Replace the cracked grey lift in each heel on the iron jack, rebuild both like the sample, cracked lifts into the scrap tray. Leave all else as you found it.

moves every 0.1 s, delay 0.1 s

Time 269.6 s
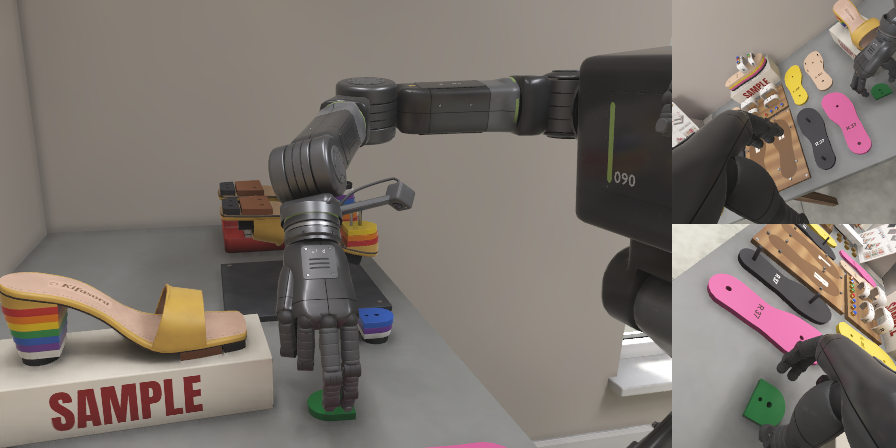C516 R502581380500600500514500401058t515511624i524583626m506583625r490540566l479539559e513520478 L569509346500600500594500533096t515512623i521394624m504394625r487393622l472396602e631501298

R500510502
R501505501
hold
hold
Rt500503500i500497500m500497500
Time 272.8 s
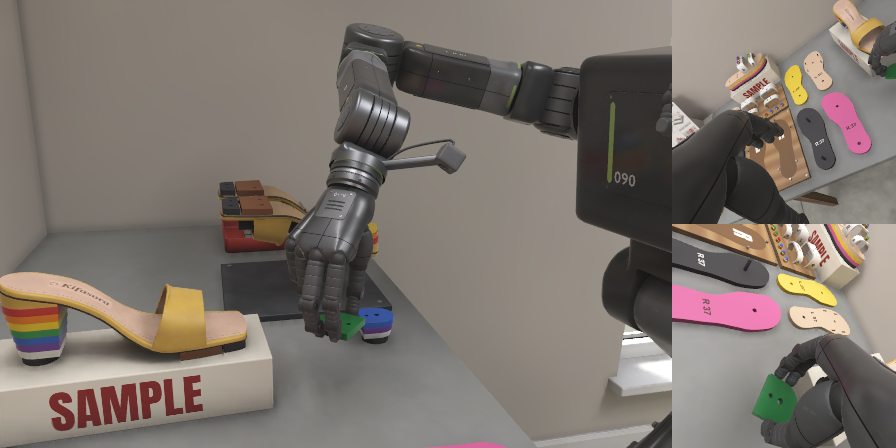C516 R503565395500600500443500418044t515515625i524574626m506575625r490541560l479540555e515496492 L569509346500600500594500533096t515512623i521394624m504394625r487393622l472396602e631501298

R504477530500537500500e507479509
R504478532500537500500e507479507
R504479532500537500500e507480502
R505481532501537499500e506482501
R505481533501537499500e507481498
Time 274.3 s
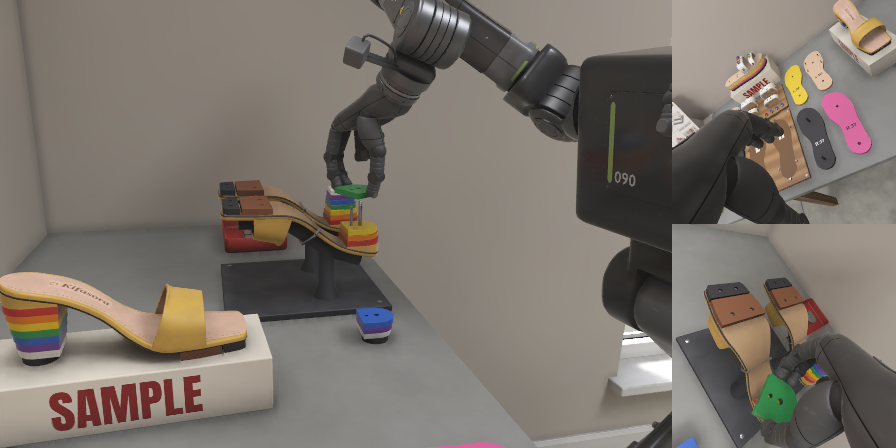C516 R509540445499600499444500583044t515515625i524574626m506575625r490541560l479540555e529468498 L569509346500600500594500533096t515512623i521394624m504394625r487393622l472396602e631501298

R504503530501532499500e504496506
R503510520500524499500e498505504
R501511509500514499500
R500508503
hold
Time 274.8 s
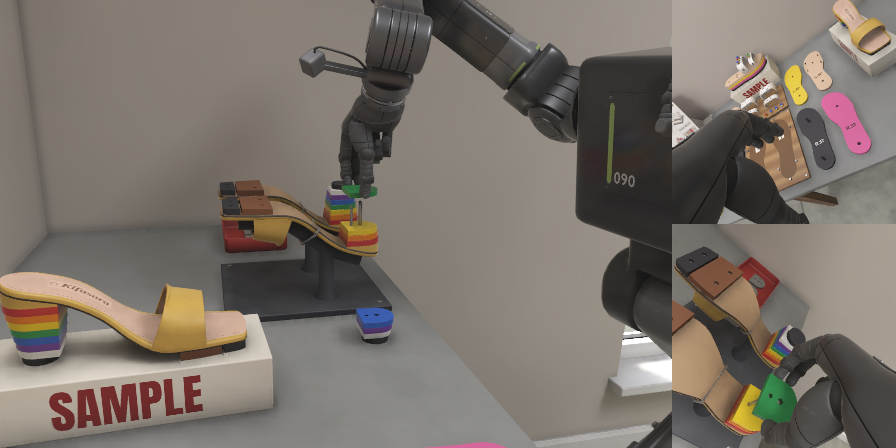C516 R510544454500600500478500597044t515515625i524574626m506575625r490541560l479540555e529468499 L569509346500600500594500533096t515512623i521394624m504394625r487393622l472396602e631501298

R501500500500500500500
hold
hold
R500500501
R500502501500501500500
R500503501
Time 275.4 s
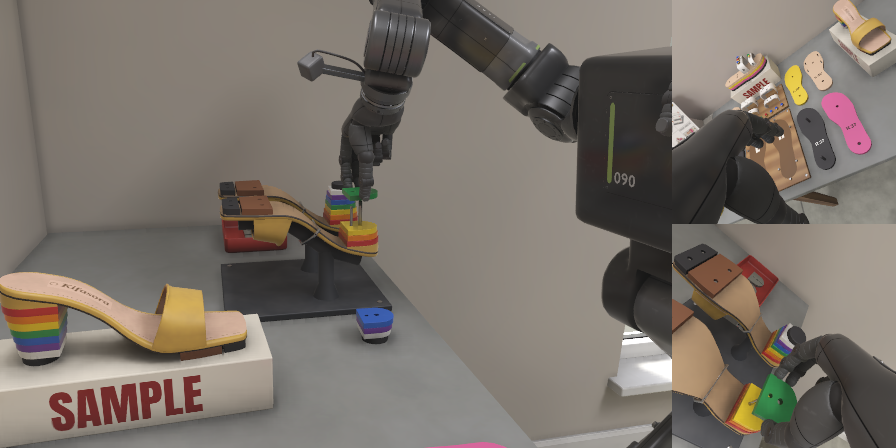C516 R510544453500600500478500598044t515515625i524574626m506575625r490541560l479540555e529469499 L569509346500600500594500533096t515512623i521394624m504394625r487393622l472396602e631501298

R501504501
R501504501
R501504501
Rt499505499
hold
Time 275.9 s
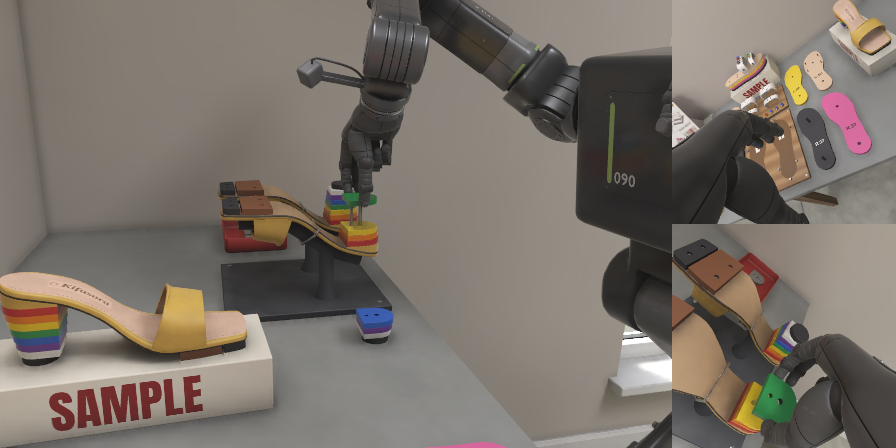C516 R510546453500600500479500598044t515515625i524574626m506575625r490541560l479540555e528470499 L569509346500600500594500533096t515512623i521394624m504394625r487393622l472396602e631501298

hold
R501509501
R501518501
R500521502
R500516501t501504500i500497500m500499500
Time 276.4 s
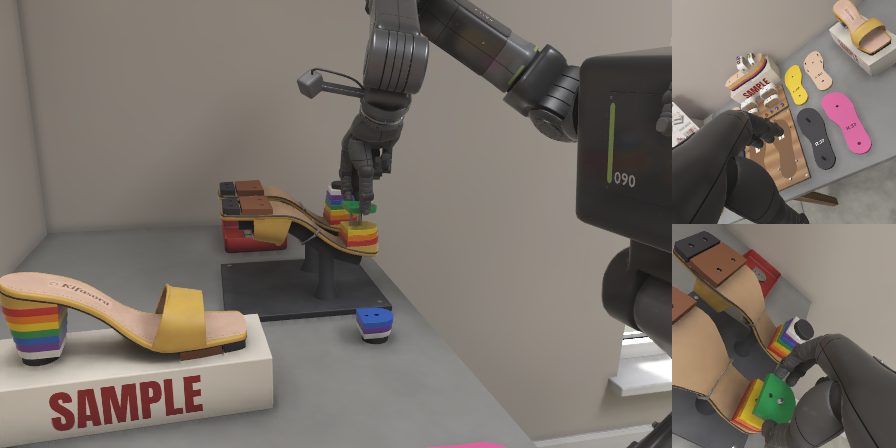C516 R510551453500600501479499598044t514516624i524574626m506575625r490541560l479540555e526472497 L569509346500600500594500533096t515512623i521394624m504394625r487393622l472396602e631501298

R501510501t501501500i500499500m500499500
Rt500499500i500503500m500501500
Rt500496500i500504500m500503500
R500499502t500496500i500506500m500505500r500500501l500500501
Rt500495500i500507500m500506500
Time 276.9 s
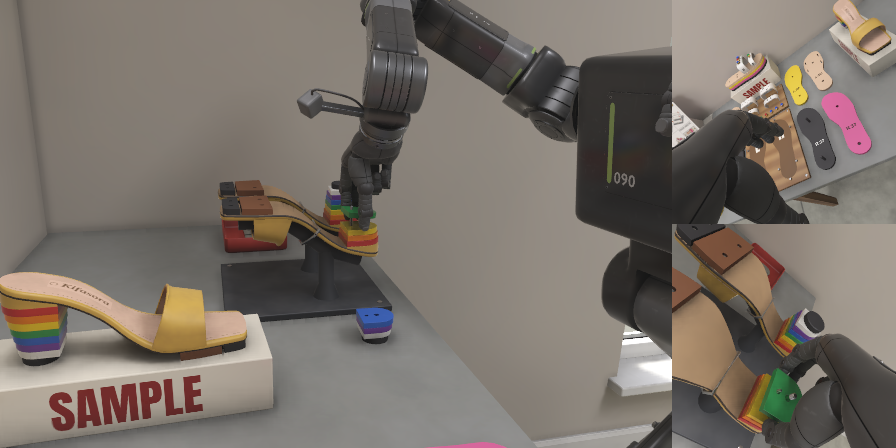C516 R510555453500600501479499598046t514515624i524575625m506576625r490541560l479540555e526474497 L569509346500600500594500533096t515512623i521394624m504394625r487393622l472396602e631501298

R500499501t500495500i500508500m500506500r500499503l500500502
Rt501497500r500499503
Rm500503501r500499503l500500502
Rr500500502
Rr500500502l500500502
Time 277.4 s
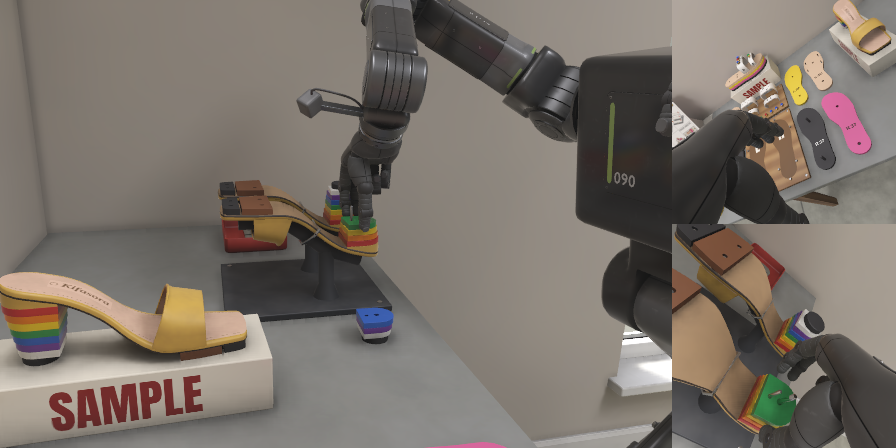C516 R510555453500600501479500598059t515510624i524584625m506584626r490540565l478540559e526474497 L569509346500600500594500533096t515512623i521394624m504394625r487393622l472396602e631501298

Rl501500501
hold
Rl501499501
hold
R501498501
R501489501
R501478501t500502500m500499500
R500471501499498501500t500501500i500499500
R501470499499495500500e511485505
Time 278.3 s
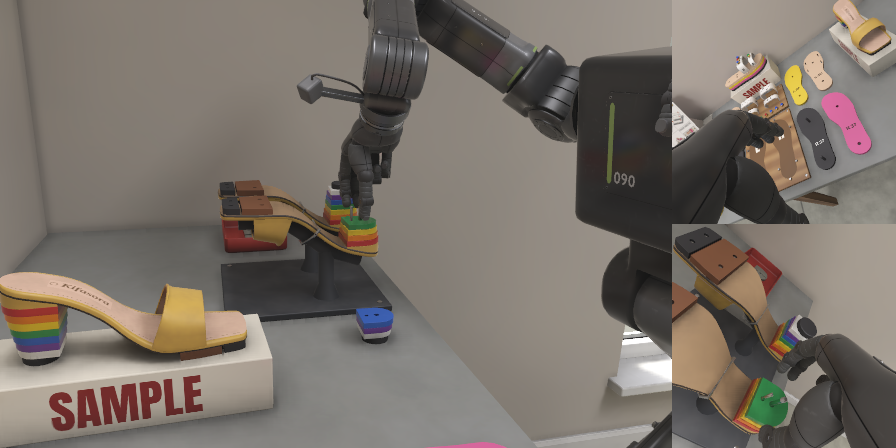C516 R510548453500600500478500597058t515511624i524584625m506583626r490540566l479539560e528470499 L569509346500600500594500533096t515512623i521394624m504394625r487393622l472396602e631501298

R502475490500487500500
R504482479500478500500
R506494468500470500500
R506504461500466500500
R506515460500464500500
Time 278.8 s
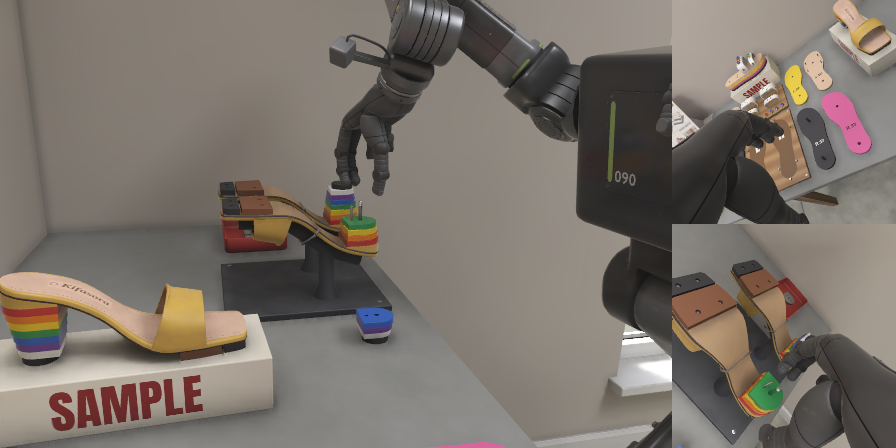C516 R512541441500600500440500580058t515511624i524583625m506583626r490540566l479539560e530466494 L569509346500600500594500533096t515512623i521394624m504394625r487393622l472396602e631501298

R506522463500464500500e493507481
R506528468499463500500e492511485
R505532473499464500500e490514491
R504536478499464500500e488519495
R503539483499464500500e487522501
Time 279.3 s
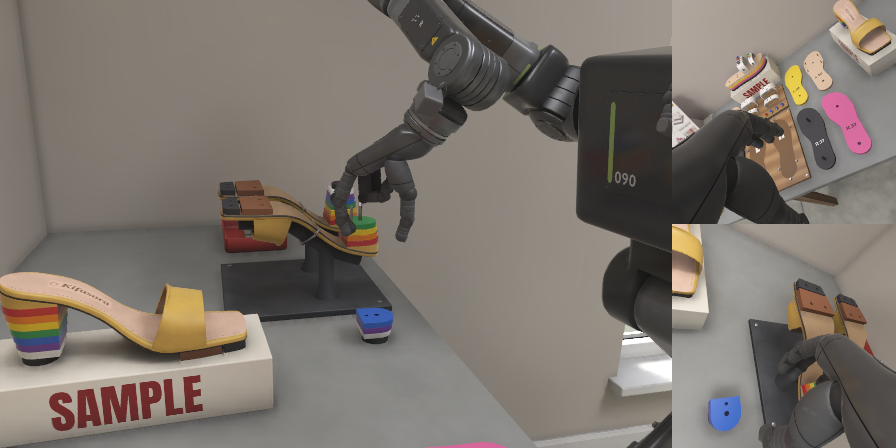C516 R514556424500600501404500528058t515511624i524583625m506583626r490540566l479539560e525473486 L569509346500600500594500533096t515512623i521394624m504394625r487393622l472396602e631501298

R502539489499466500500e488522506
R501534494499471500500e490520509
R500526498499479500500e493516508
R500515501499488500500
R501507502499494500500
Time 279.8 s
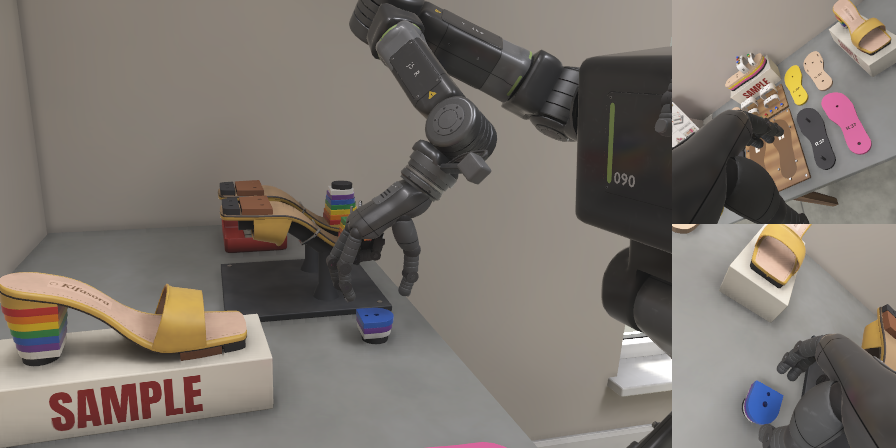C516 R515572420500600500401501483058t515511624i524583625m506583626r490540566l479539560e520481489 L569509346500600500594500533096t515512623i521394624m504394625r487393622l472396602e631501298

hold
hold
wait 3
R499500502
hold
hold
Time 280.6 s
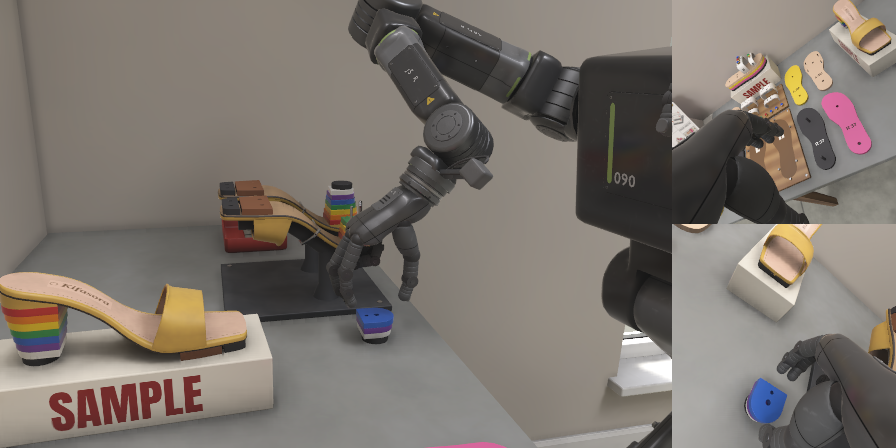C516 R515572421500600500402500481058t515511624i524583625m506583626r490540566l479539560e520482490 L569509346500600500594500533096t515512623i521394624m504394625r487393622l472396602e631501298

hold
R501507501
R500514501
R500516501
R500511501
R501506501
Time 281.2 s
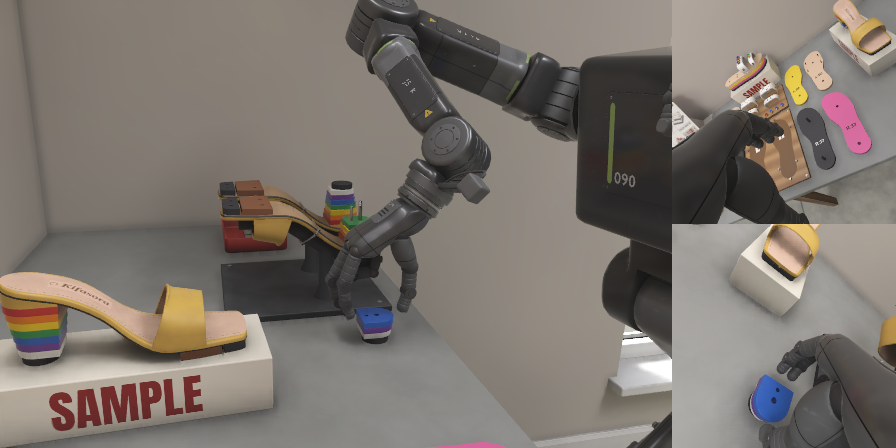C516 R515578421501600500402501481058t515511624i524583625m506583626r490540566l479539560e518486489 L569509346500600500594500533096t515512623i521394624m504394625r487393622l472396602e631501298

hold
hold
Rt500503500i500497500m500497500
R500499501t500506500i500495500m500495500
Ri500495500m500495500
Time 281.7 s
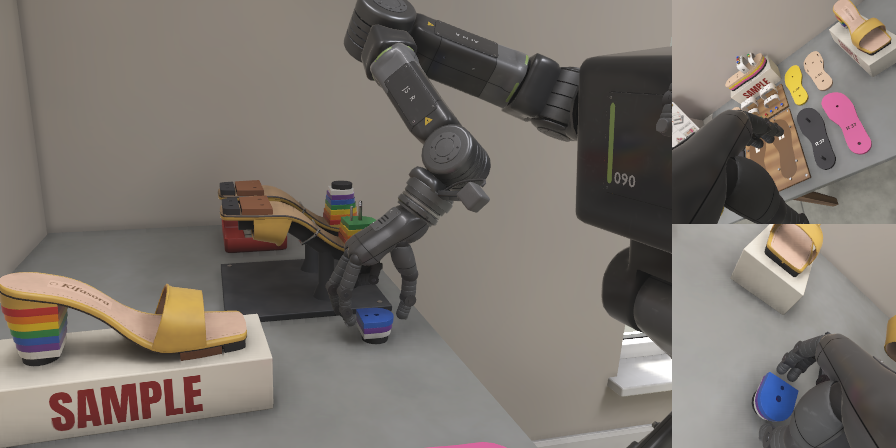C516 R515579421500600500402500481052t515513624i524580625m506580626r490540566l479539560e518487488 L569509346500600500594500533096t515512623i521394624m504394625r487393622l472396602e631501298

Rt500505500i500495500m500494500
Rt500504500i500495500m500494500
Rt500504500i500495500m500494500
Rt500499500i500495500m500499499
Rt500502500i500499500m500498499
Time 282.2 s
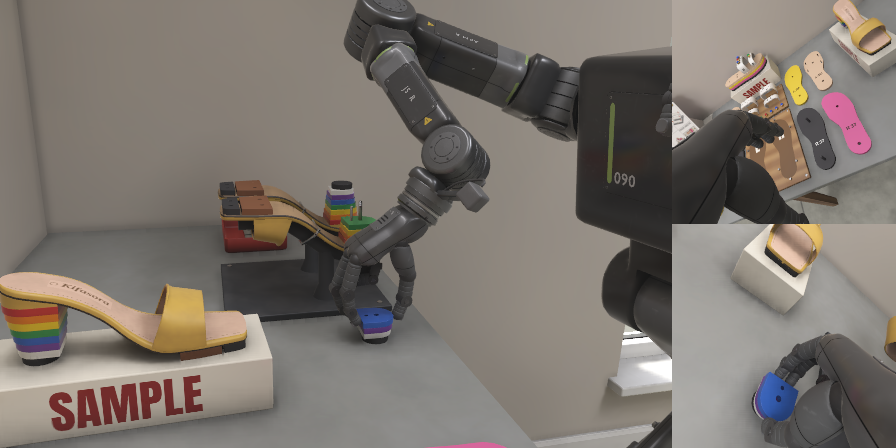C516 R515579421500600500402500481043t515516624i524574626m506574626r490540566l479539560e518487488 L569509346500600500594500533096t515512623i521394624m504394625r487393622l472396602e631501298

Rt500507499i500498499m500497499r500500499l500500499
Rt501513498i499497499m500495499r500500497l501500497
Ri499496499m500495499
Rt501512498i499494499m500494498r500500497l501501497
Rr500500497l501500497
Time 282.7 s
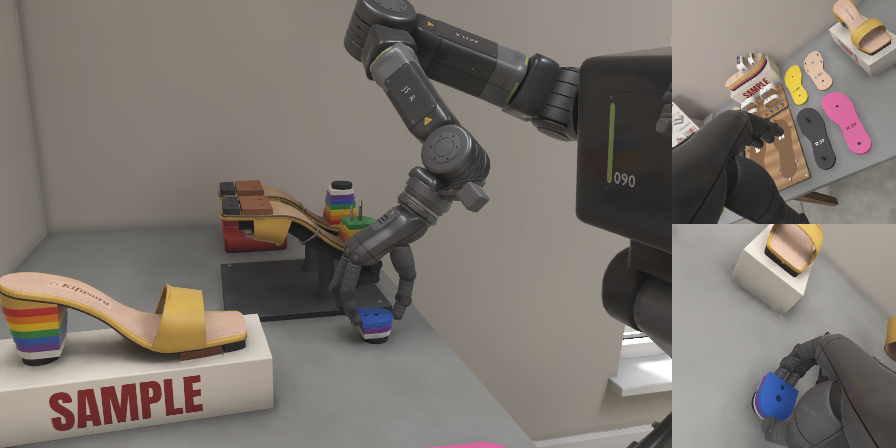C516 R515579421500600500402500481041t515518624i523574625m506574625r490540563l479539557e518487488 L569509346500600500594500533096t515512623i521394624m504394625r487393622l472396602e631501298

Rt500511499l500500498
Rm500494499r500500497l500500498
hold
Rr500501497l500501498
R500497501
R500489502
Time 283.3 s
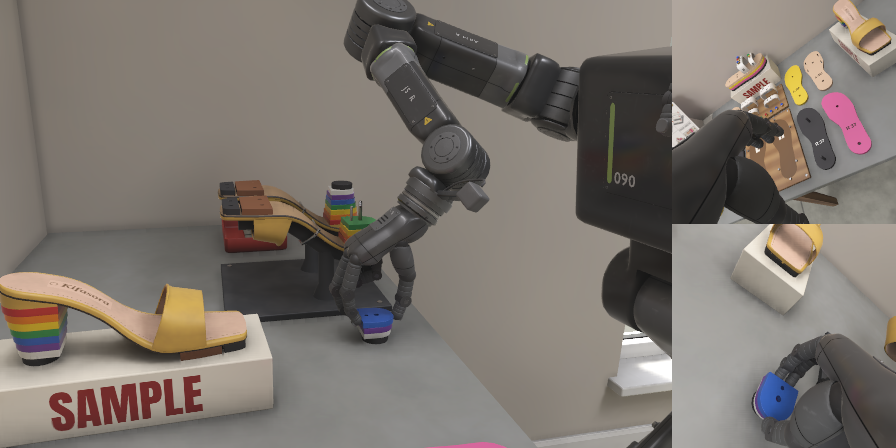C516 R515579421500600500402500481041t515518624i523573625m507573625r490540559l479540553e518487488 L569509346500600500594500533096t515512623i521394624m504394625r487393622l472396602e631501298

R500478503i500495499r500501499l500501499e507484508
R500464506500499501500e513474514
R500453509
R499450516500499500500t501512498r500501499l500501499
R497450523
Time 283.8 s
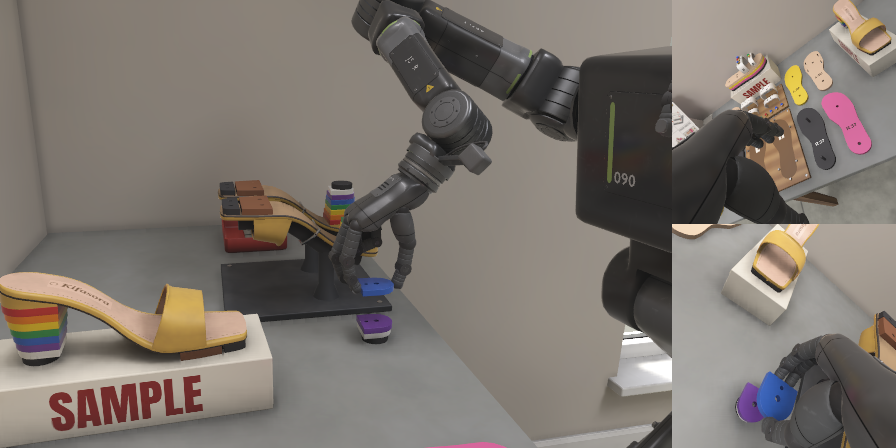C516 R514566422500600500402500480041t515518624i524573625m507573625r490541557l478541552e523478494 L569509346500600500594500533096t515512623i521394624m504394625r487393622l472396602e631501298

R496456531500499500500e525484547
R496460536500499500500e527490551
R495467542e526503555
R494475545500499499500e522521558
R494489542e517530550
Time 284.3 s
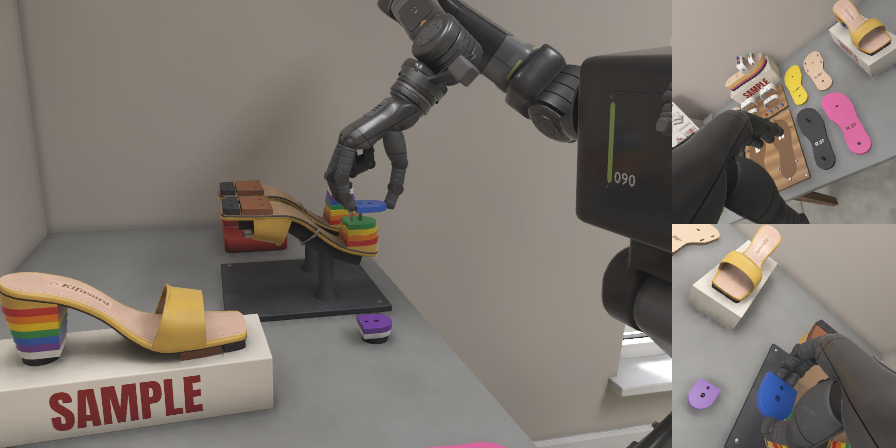C516 R512542441500600499402500479040t515518624i524573625m507573625r490542556l478542551e537475526 L569509346500600500594500533096t515512623i521394624m504394625r487393622l472396602e631501298

R495501536501499500500e515526538
R497509522e508518521
R499511509e502509508
R500508501
R500503499
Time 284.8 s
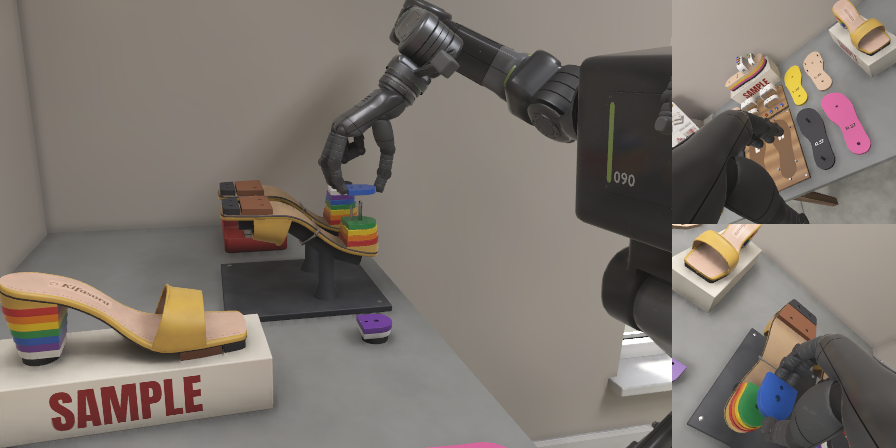C516 R510544453500600500403500478040t515518624i524573625m507573625r490542556l478542551e541483537 L569509346500600500594500533096t515512623i521394624m504394625r487393622l472396602e631501298

R500500500
hold
hold
R501501501500499500500
R501502502500497500500
R500504502
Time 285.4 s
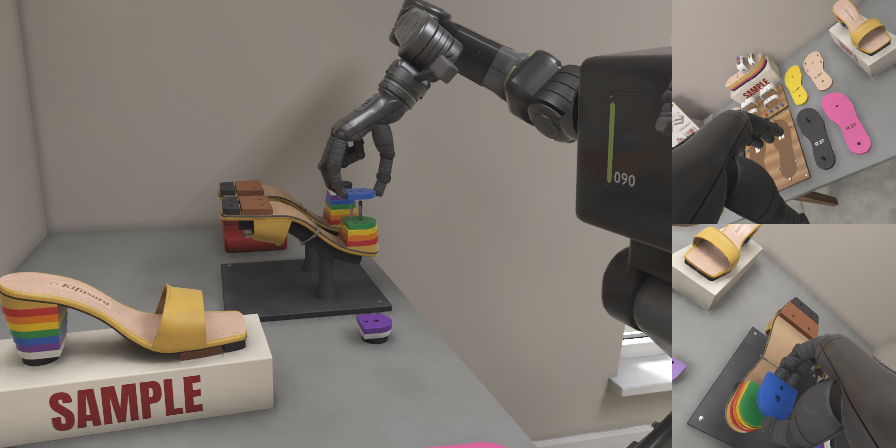C516 R510545453500600500403500477040t515518624i524573625m507573625r490542556l478542551e541483537 L569509346500600500594500533096t515512623i521394624m504394625r487393622l472396602e631501298

R500504501
R500504500
R500504500
hold
hold
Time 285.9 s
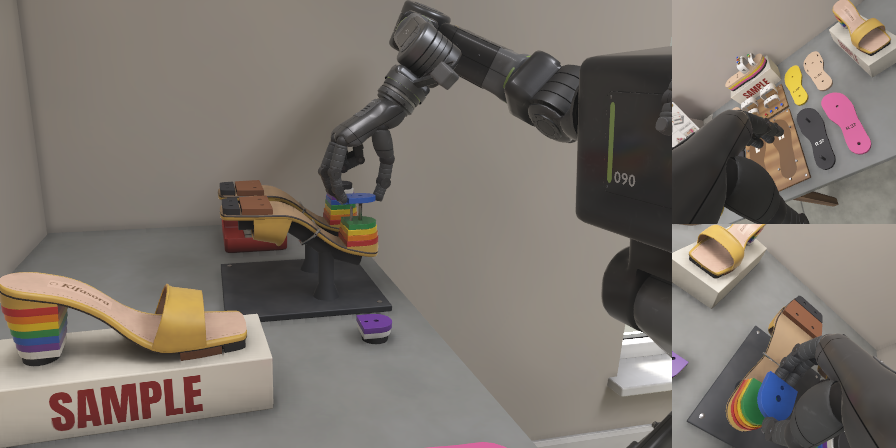C516 R510547454500600500403500475040t515518624i524573625m507573625r490542556l478542551e541485538 L569509346500600500594500533096t515512623i521394624m504394625r487393622l472396602e631501298

hold
R500499500
R500497500
Rt503512498m499495499r499501500
R500498499
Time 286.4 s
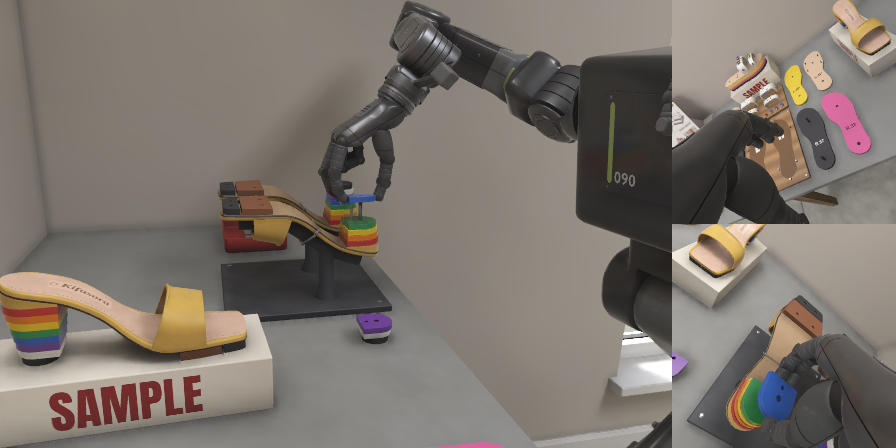C516 R510546454500600500403500475040t515518624i524573625m507573625r490542556l478542551e541485538 L569509346500600500594500533096t515512623i521394624m504394625r487393622l472396602e631501298

hold
R501500500
R500503500t500512498
R500504500
hold
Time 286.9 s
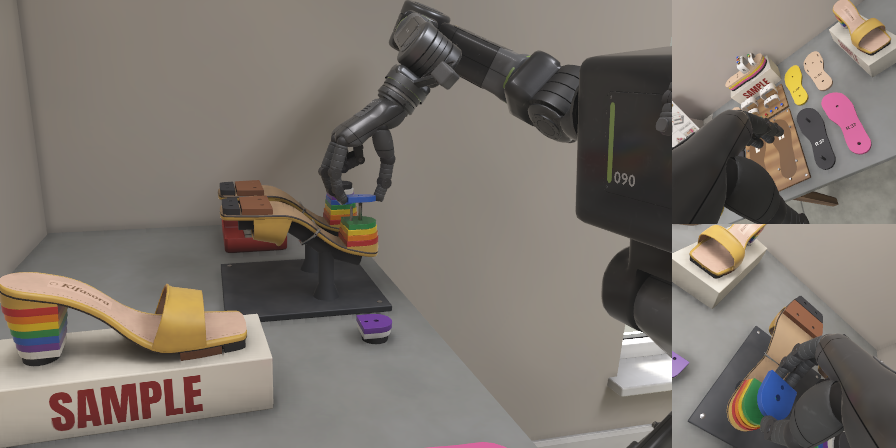C516 R510547453500600500403500475040t517518624i524574625m506573625r490543556l478542551e540485538 L569509346500600500594500533096t515512623i521394624m504394625r487393622l472396602e631501298

hold
R500500501
hold
R501501501t499511498
R501506500
R500512500e494512502
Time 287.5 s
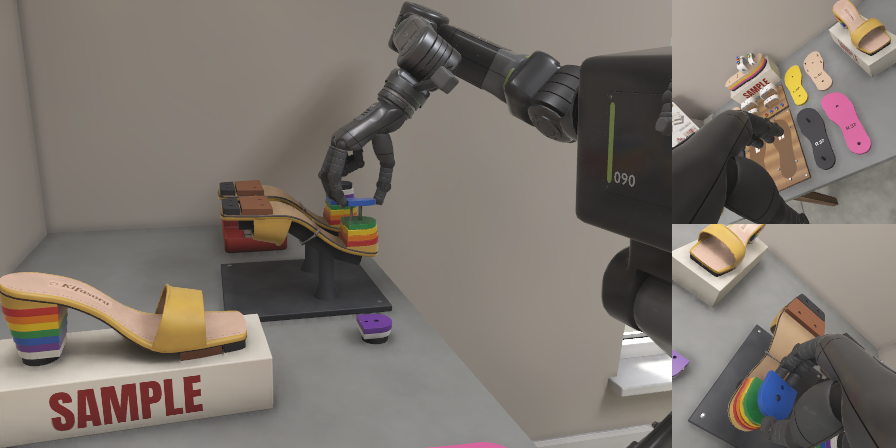C516 R510549453500600500403500475040t516518624i524574625m506573626r490543556l478542551e540486538 L569509346500600500594500533096t515512623i521394624m504394625r487393622l472396602e631501298

R500515500e493514502
R500513501t500509499i500496500m500496499
R500507501t500503500i500499500m500499500
Rt500499500i500501500m500501500
Rt500499500i500501500m500501500
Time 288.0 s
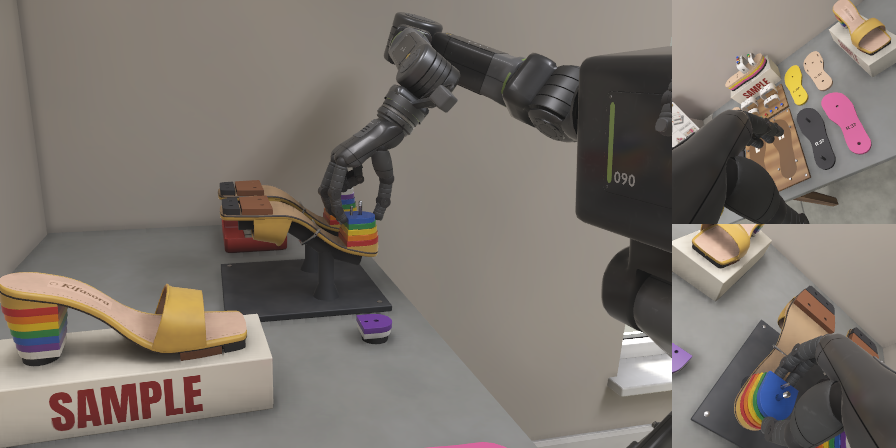C516 R510554453500600500403500475042t516517624i524575625m506574626r490543556l478542551e538490538 L569509346500600500594500533096t515512623i521394624m504394625r487393622l472396602e631501298

Rt500498500i500502500m500502500
Rt500498500i500502500m500502500
Rt500495500i500506500m500507500r500499501l500499501
Rr500498504
Rr500499503l500499504
Rr500499507l501498506
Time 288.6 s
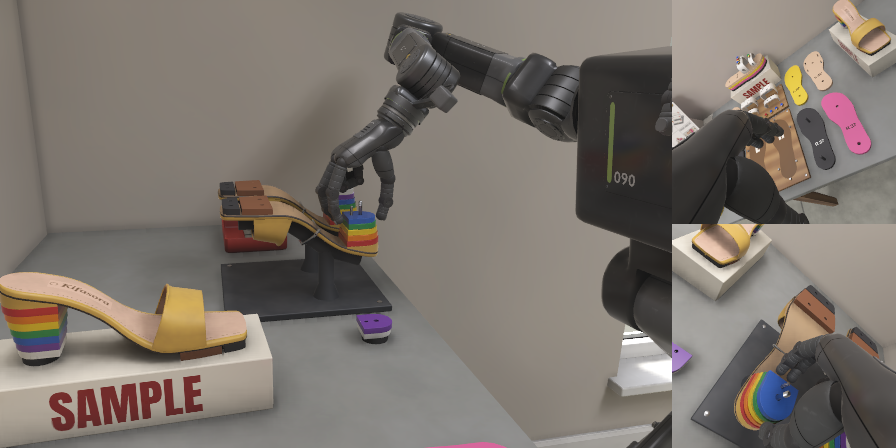C516 R510554453500600500403500475055t515512624i524581625m506582626r490541559l478541553e538490538 L569509346500600500594500533096t515512623i521394624m504394625r487393622l472396602e631501298

hold
Rr500499505l500500503
Rr500500502l500500502
hold
Rr500500501l501500501
Rl501500501
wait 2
R500500499
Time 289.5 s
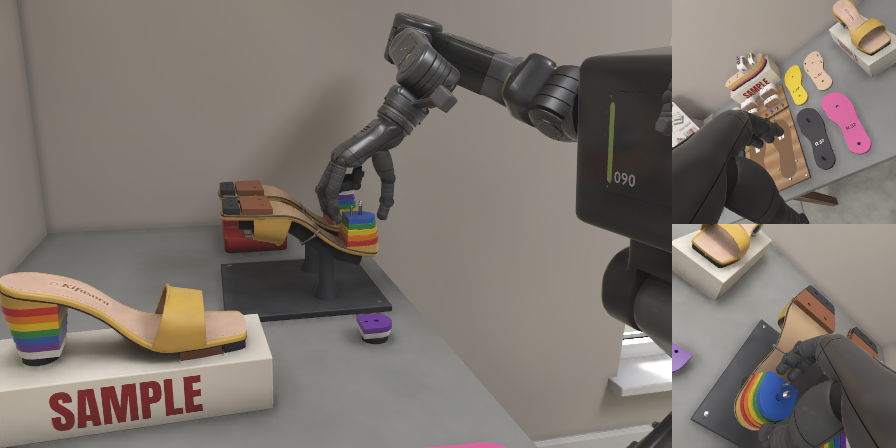C516 R510554453500600500403500475056t515511624i524581625m506582626r490540566l479539559e538490538 L569509346500600500594500533096t515512623i521394624m504394625r487393622l472396602e631501298

hold
hold
hold
R501489500
R501478500t500501500
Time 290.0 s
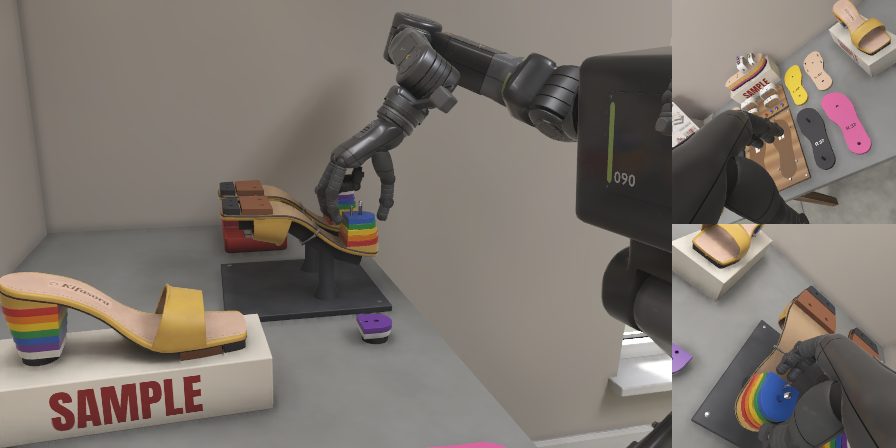C516 R510554453500600500403500475056t515511624i524581625m506582626r490540566l479539559e538490537 L569509346500600500594500533096t515512623i521394624m504394625r487393622l472396602e631501298

R501471500
R501472497
R502478486e497482487
R503488474e489476473
R505502462500501500500
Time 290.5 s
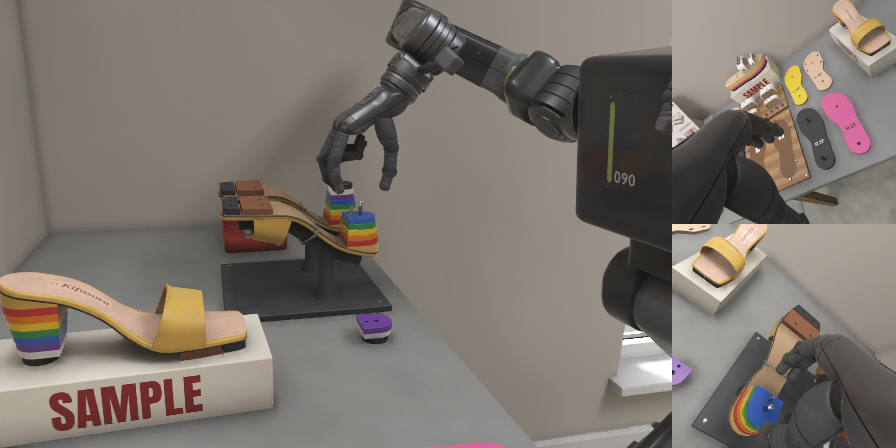C516 R511541448500600500403500475055t515512624i524581625m506582626r490540566l479539559e538482533 L569509346500600500594500533096t515512623i521394624m504394625r487393622l472396602e631501298

R506514455
R506526455500501500500
R506533460e474500446
R505540467499501500500e477508450
R504543474e480515456
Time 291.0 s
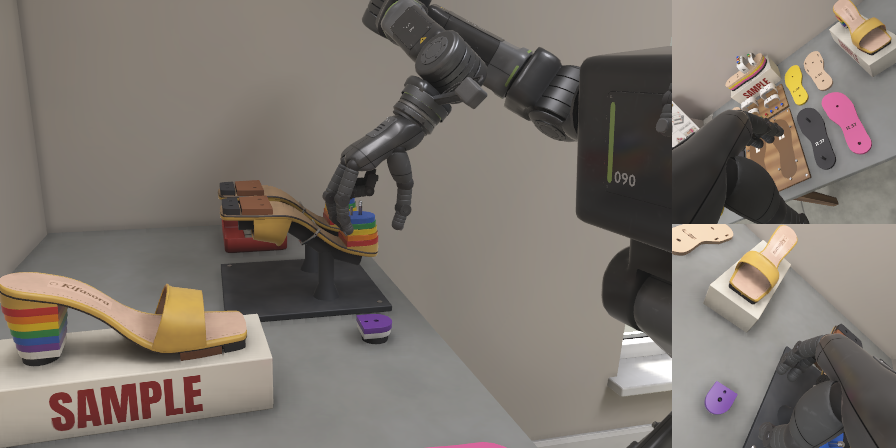C516 R514555426500600501403500477055t516512624i524581625m506582626r490540566l479539559e525478505 L569509346500600500594500533096t515512623i521394624m504394625r487393622l472396602e631501298

R503545482499501500500
R502541489
R502532495
R501521499
R500509501
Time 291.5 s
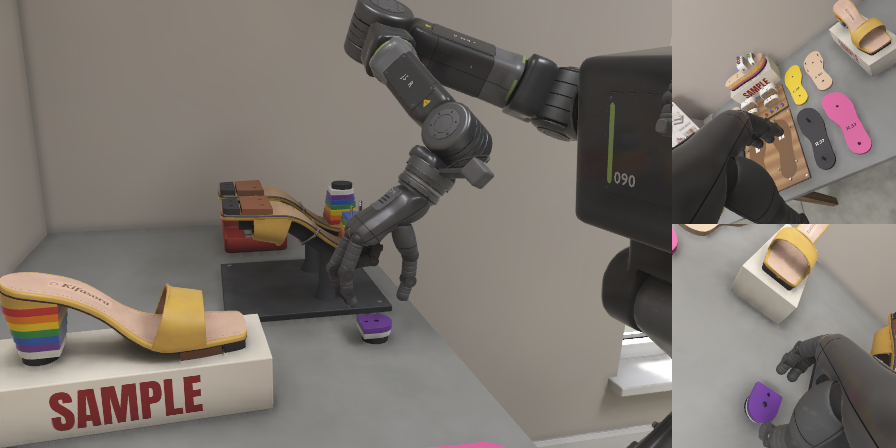C516 R515573420500600500402500478055t516512624i524581625m506582626r490540566l479539559e518488494 L569509346500600500594500533096t515512623i521394624m504394625r487393622l472396602e631501298

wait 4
R501499502
hold
R500498502
hold
hold
